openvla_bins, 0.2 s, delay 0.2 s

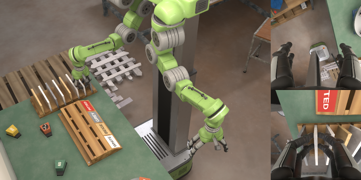R -300 -32 1914, -4 59 81, -85 40 -34, 6, tips 18 -11 147, 18 11 147, -18 11 147, -18 -11 148. L 305 248 1436, 4 68 73, -99 13 -7, 126, tips 18 74 147, 18 -74 147, -18 -74 147, -18 74 147. Base. Camera 1447, -4 -68 -73

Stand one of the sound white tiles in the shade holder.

128 123 123 128 128 128 0 128 130 127 128 125 126 128 125 126 128 131 125 128 128 128 128 128 128 255 128 128 128 128 128 128 128 128 128 128 128 128 128 128 128
